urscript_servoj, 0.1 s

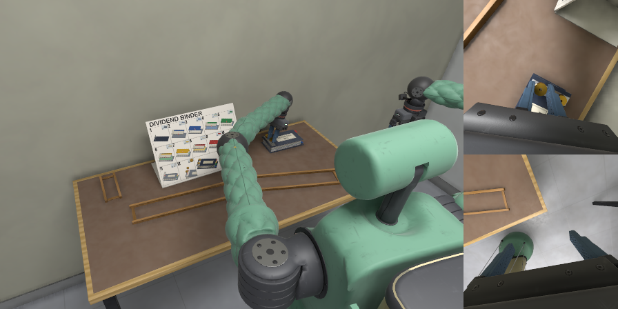R joints 3 109 2 123 108 -83 32, 550 -528 288, 0 0 -100, 0 -100 0, 110. L joints 84 -4 -89 46 81 -100 162, 942 -148 75, -10 23 -97, 92 38 -1, 24. Torso joints 578. Base. Camera -267 434 996, 75 -23 -61, -28 -96 2
servoj([0.0538, 1.9032, 0.0286, 2.1482, 1.8887, -1.4564, 0.5556]) # right
rq_move(0) # right
servoj([1.4705, -0.0695, -1.5511, 0.8004, 1.4055, -1.7516, 2.8295]) # left
rq_move(200) # left
set_torso([0.578])
set_base([0.000, 0.000, 0.0000])

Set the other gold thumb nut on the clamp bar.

servoj([1.4661, -0.0852, -1.5466, 0.7746, 1.4022, -1.7505, 2.8728]) # left
rq_move(215) # left
set_base([0.000, 0.000, -0.0004])
